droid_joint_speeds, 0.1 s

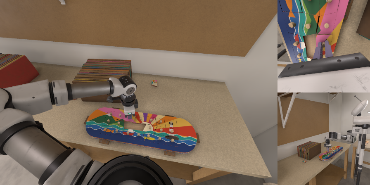R joints -60 107 100 133 84 71 -160, 593 -24 46, 0 1 -100, 100 0 0, 10. Torso joints 683. Base. Head -10 47. Camera 248 -14 594, 67 -12 -73, -17 -98 0

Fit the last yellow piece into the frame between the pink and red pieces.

[0.00, -0.02, 0.05, 0.01, 0.09, -0.04, -0.03, 1.00, 0.000, 0.000, 0.000, 0.00, 0.00, 0.00]
